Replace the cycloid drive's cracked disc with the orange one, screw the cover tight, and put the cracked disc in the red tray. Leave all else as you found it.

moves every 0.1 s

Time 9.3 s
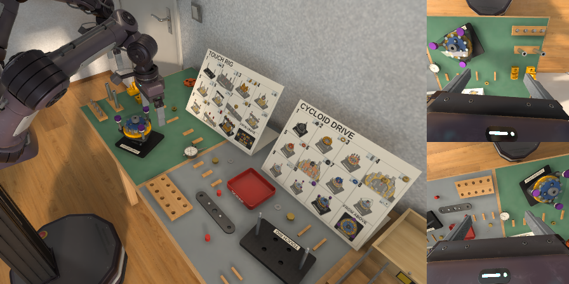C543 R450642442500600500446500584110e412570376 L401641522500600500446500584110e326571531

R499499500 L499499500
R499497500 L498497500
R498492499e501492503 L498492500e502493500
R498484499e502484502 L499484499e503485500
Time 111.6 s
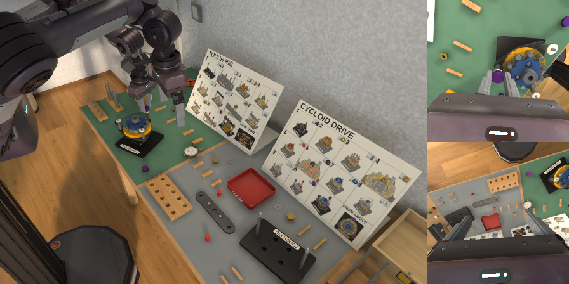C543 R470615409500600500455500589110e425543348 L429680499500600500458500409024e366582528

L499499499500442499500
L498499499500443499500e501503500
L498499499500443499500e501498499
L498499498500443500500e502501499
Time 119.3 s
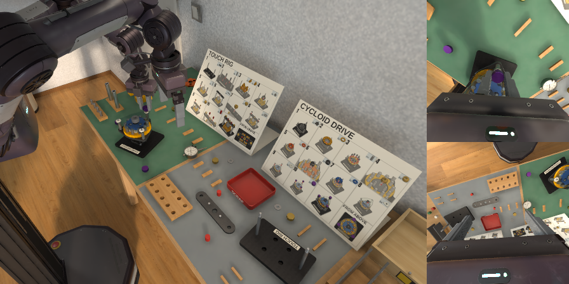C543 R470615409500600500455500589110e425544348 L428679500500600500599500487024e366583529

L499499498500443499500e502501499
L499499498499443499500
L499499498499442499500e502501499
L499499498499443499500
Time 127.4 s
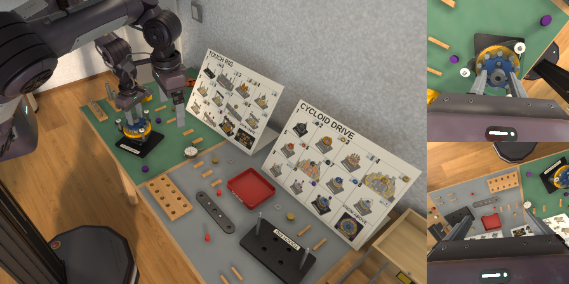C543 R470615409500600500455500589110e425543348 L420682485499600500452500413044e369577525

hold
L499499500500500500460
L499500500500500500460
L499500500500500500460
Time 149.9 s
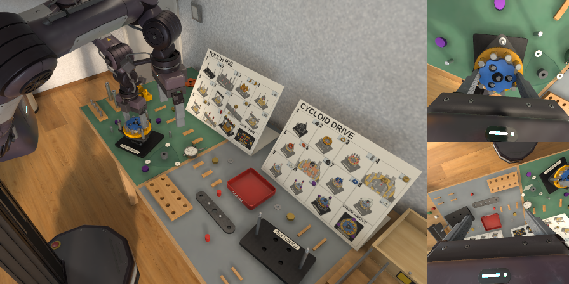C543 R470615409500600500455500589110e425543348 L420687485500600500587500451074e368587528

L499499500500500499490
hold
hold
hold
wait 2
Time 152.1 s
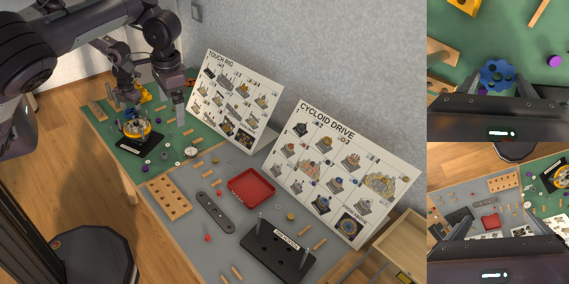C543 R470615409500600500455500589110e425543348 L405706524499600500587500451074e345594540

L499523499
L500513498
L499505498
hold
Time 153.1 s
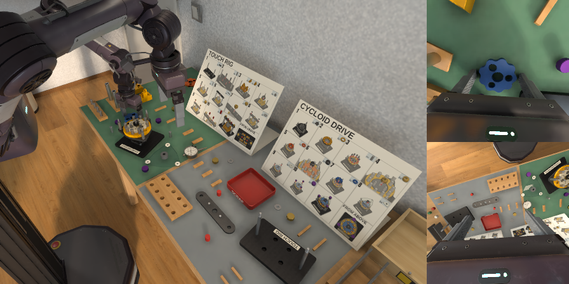C543 R470615409500600500455500589110e425543348 L405711523500600500587500451088e346598539

hold
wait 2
L500485500
L500469500
L500456499
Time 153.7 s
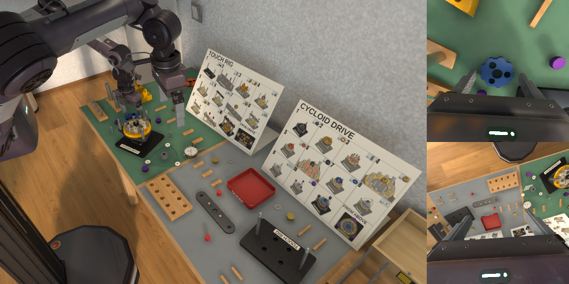C543 R470615409500600500455500589110e425543348 L405705524500600500587500451088e344596540

L499450497
L502448490e494478500
L505451482500501500460
L509460470500508501460
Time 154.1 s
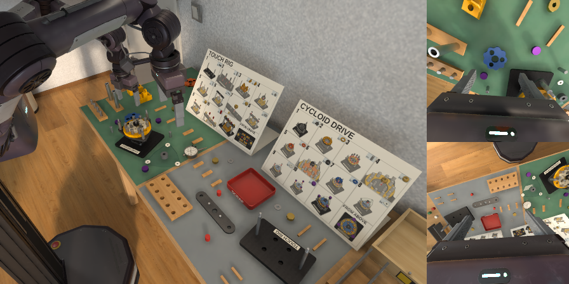C543 R470615409500600500455500589110e425544348 L406683520501600500587499450088e340587540

L513470459500516501460e527481490
L516482453500520500500e535478485
L516492450500522500500e538484483
L516497448500523500460e540493481
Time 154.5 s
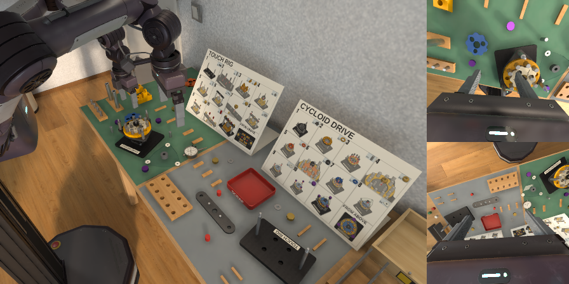C543 R470615409500600500455500589110e425543348 L413674500500600500569500428064e353579535

L515501451499521500465e538498480
L510511465499514500500
L505519481500507500500
L501515493
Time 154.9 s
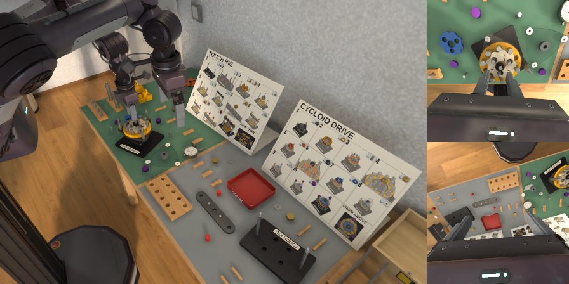C543 R470615409500600500455500589110e425543348 L418679485499600500551501414028e366580528

hold
hold
hold
hold
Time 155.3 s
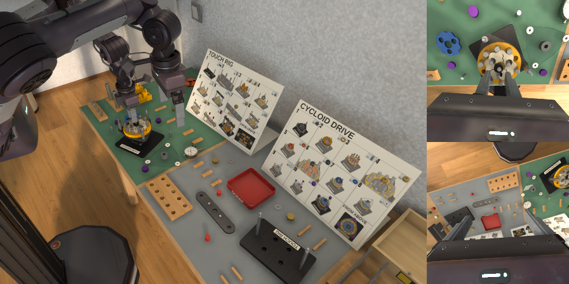C543 R470615409500600500455500589110e425543348 L418680484499600500551500414029e367581528

hold
L500506500500500499500
L500513500
L499515500
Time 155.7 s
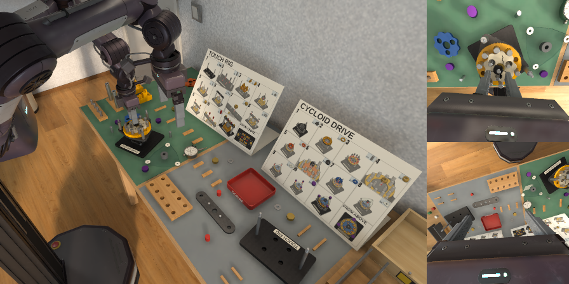C543 R470615409500600500455500589110e425543348 L419683484500600500551500414029e367582528

L499514500
L499508500
hold
hold
L499499499500500500471
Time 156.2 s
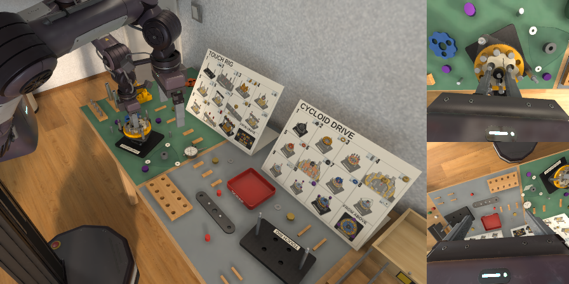C543 R470615409500600500455500589110e425543348 L419687484500600500551500414029e368585528

hold
hold
hold
hold
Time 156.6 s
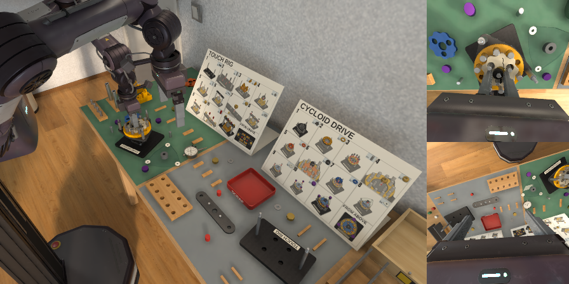C543 R470615409500600500455500589110e425543348 L419687484500600500551500414021e368585527

hold
hold
hold
L499491500
L499482500
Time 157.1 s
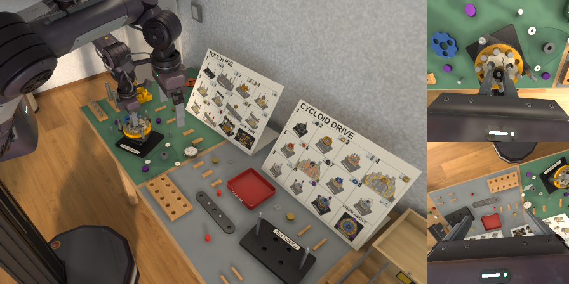C543 R470615409500600500455500589110e425543348 L419684484500600500551500414020e368584528

L499476498
L499475494
L499478479e508488491
L500485463e519491483
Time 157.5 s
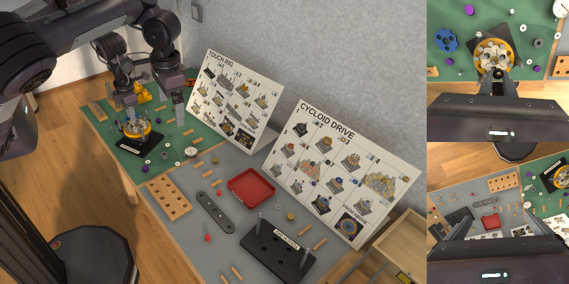C543 R470615409500600500455500589110e425543348 L419675478500600500551500414020e368579526

L501494454e527497477
L501503451
L501515454
L500526460
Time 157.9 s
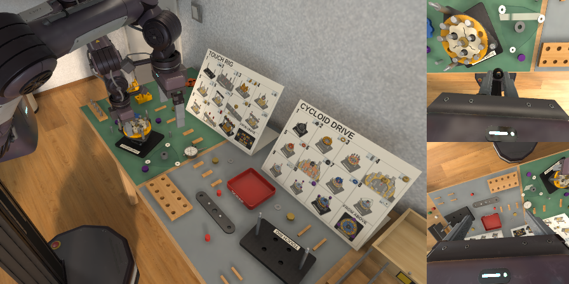C543 R470615409500600500455500589110e425543348 L420677460500600501551501414020e380580515

L500536471
L500543482
L499547491
L499546497e508526491
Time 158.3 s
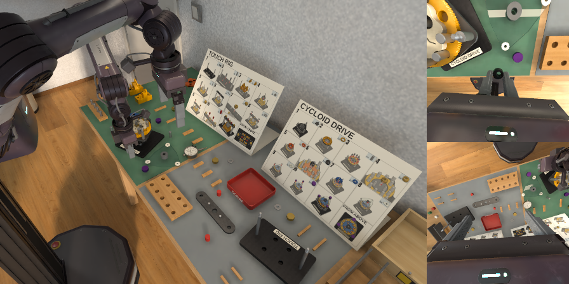C543 R470615409500600500455500589110e425543348 L420698450499600500551501414020e388592507

L499539500
L499529501
L498519500
L498512501
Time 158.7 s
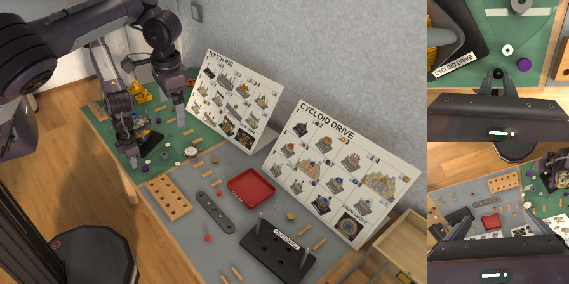C543 R470615409500600500455500589110e425544348 L420710450500600500551500414020e390600504

L499505501
hold
hold
L499500501500501500514
L499500501500501500510
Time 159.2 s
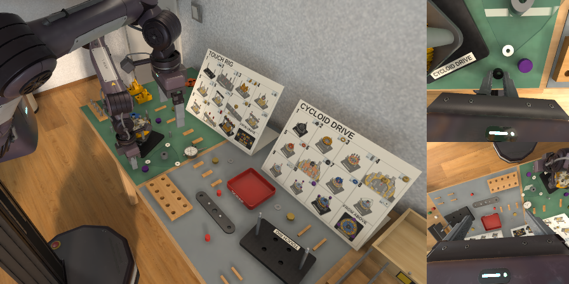C543 R470615409500600500455500589110e425544348 L420711450500600500551500414020e390601504

hold
hold
hold
hold
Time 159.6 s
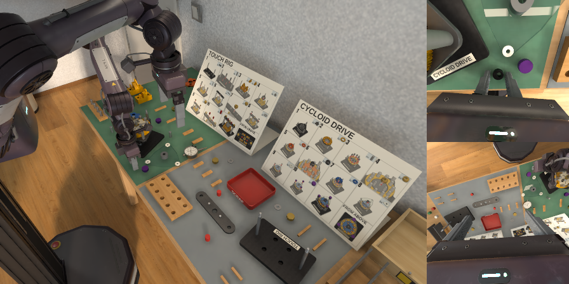C543 R470615409500600500455500589110e425544348 L420711450500600500551500414030e390601504

hold
hold
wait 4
L498487501
L498473501
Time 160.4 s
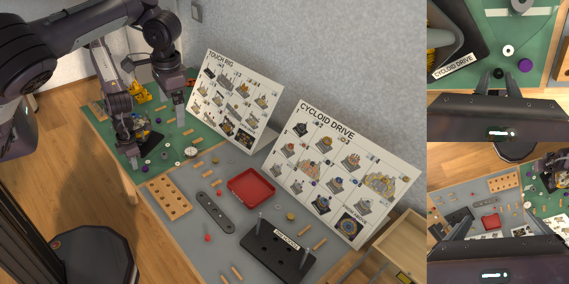C543 R470615409500600500455500589110e425544348 L420709450500600500551500414030e390600505

L499461500
L498455501
L499452506e491469510
L499453513500499500540
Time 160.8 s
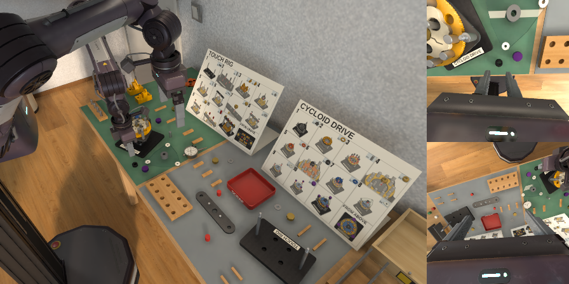C543 R470615409500600500455500589110e425544348 L420690451500600500551500414030e387588509

L499459523500493500540
L499467533500487500540
L499478542500481500540e475479521
L499487547500476500540e473484522
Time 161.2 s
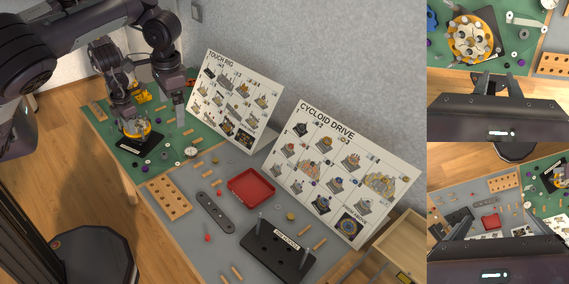C543 R470615409500600500455500589110e425543348 L420676462501600500562500422035e377578518

L500494548499475500540e474496522
L500501546500477501530
L499512532500485500500
L499520515500493500500
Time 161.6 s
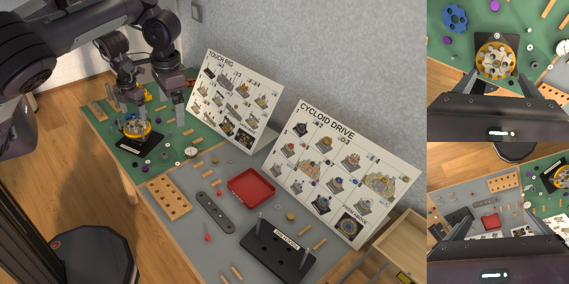C543 R470615409500600500455500589110e425543348 L420676484501600499586499449086e367579527

L499514505
hold
hold
hold
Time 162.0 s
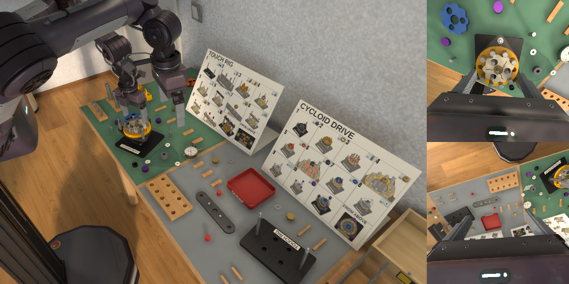C543 R470615409500600500455500589110e425543348 L421680485500600500587500451086e367581527

hold
hold
hold
L500499499
hold
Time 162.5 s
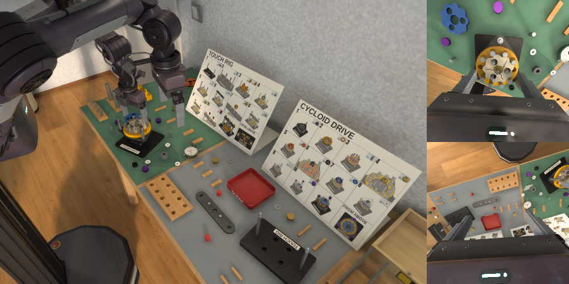C543 R470615409500600500455500589110e425543348 L421680485500600500587500451086e367581527

hold
hold
L498506499
L498512499501500500500
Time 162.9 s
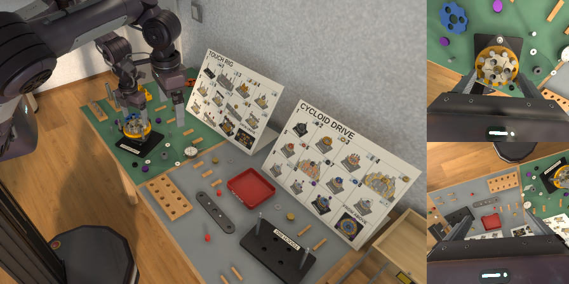C543 R470615409500600500455500589110e425543348 L421682484500600500587500451086e368581527

L498514500
L498514500
L498514500
L499512500
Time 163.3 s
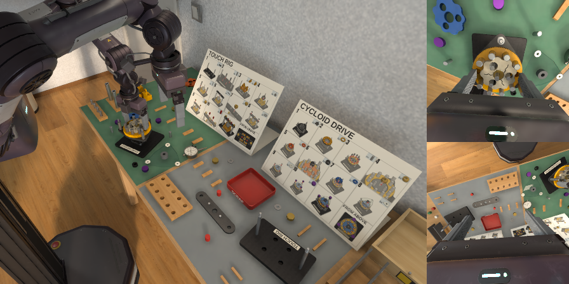C543 R470615409500600500455500589110e425543348 L420688484500600501587500451086e370585526

L499506500
hold
hold
L499500500500500500460
L499500500500500500460
